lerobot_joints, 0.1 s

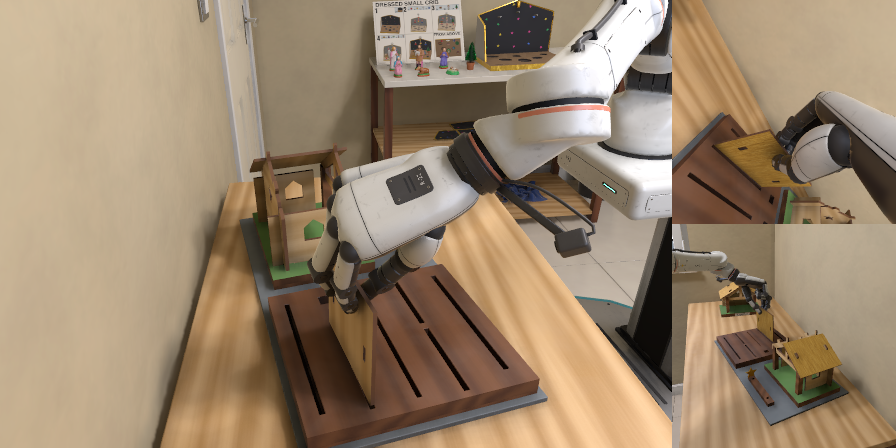R joints -46 63 36 -70 72 25, 756 489 164, 22 -39 -89, 97 21 14, 0, tips 21 55 176, 33 75 178, 9 76 177, -14 58 85, -30 57 77. Torso joints 482. Base. Camera 833 994 533, -10 -87 -48, -99 13 -4
{"j1.pos": -46.5, "j2.pos": 63.2, "j3.pos": 36.0, "j4.pos": -70.5, "j5.pos": 72.0, "j6.pos": 25.2, "grip.pos": 0, "thumb_x.pos": 21.3, "thumb_y.pos": 54.5, "thumb_z.pos": 176.2, "index_x.pos": 33.2, "index_y.pos": 75.4, "index_z.pos": 178.0, "middle_x.pos": 9.4, "middle_y.pos": 76.1, "middle_z.pos": 177.4, "ring_x.pos": -13.8, "ring_y.pos": 57.9, "ring_z.pos": 85.5, "little_x.pos": -29.8, "little_y.pos": 57.3, "little_z.pos": 77.1, "t1.pos": 482.1, "forward.pos": 0.0, "left.pos": 0.0, "turn_left.pos": 0.0}

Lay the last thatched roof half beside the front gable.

{"j1.pos": -46.4, "j2.pos": 63.3, "j3.pos": 34.9, "j4.pos": -70.3, "j5.pos": 72.9, "j6.pos": 23.9, "grip.pos": 0, "thumb_x.pos": 23.5, "thumb_y.pos": 71.1, "thumb_z.pos": 170.7, "index_x.pos": 31.3, "index_y.pos": 67.0, "index_z.pos": 174.8, "middle_x.pos": 8.7, "middle_y.pos": 69.4, "middle_z.pos": 174.3, "ring_x.pos": -14.3, "ring_y.pos": 58.7, "ring_z.pos": 82.0, "little_x.pos": -29.9, "little_y.pos": 58.2, "little_z.pos": 74.4, "t1.pos": 482.1, "forward.pos": -0.2, "left.pos": 0.2, "turn_left.pos": 0.0}
